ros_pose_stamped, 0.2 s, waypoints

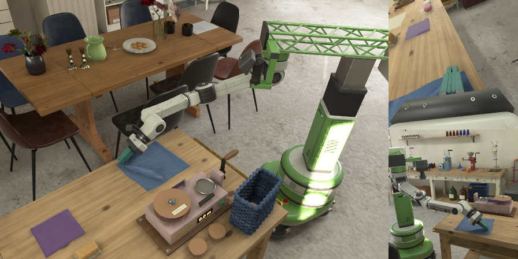R 1035 499 901, 63 54 -56, 60 -80 -9, 2. Camera 712 1565 1966, 0 -78 -63, -100 -5 5
pose: {position: {x: 1.0353, y: 0.4985, z: 0.9011}, orientation: {x: -0.844, y: -0.258, z: -0.433, w: 0.185}}
gripper: {position: 0.0020}

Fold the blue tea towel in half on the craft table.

pose: {position: {x: 1.0353, y: 0.4977, z: 0.9015}, orientation: {x: -0.844, y: -0.258, z: -0.433, w: 0.185}}
gripper: {position: 0.0340}
